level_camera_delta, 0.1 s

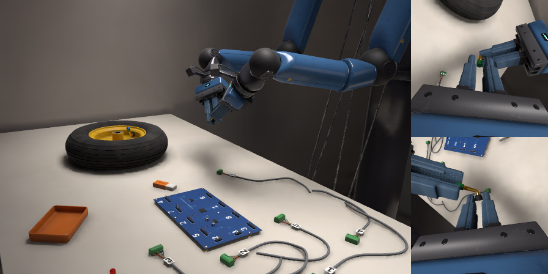R 31 275 1084, 6 70 -71, -82 44 36, 14. L 40 246 1043, -46 68 57, 33 -46 82, 17. Base. Camera 1222, 1 29 96, 100 -2 0

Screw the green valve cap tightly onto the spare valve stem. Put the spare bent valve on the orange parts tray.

R500500500500500500486 L500500500515478482496 B500500500
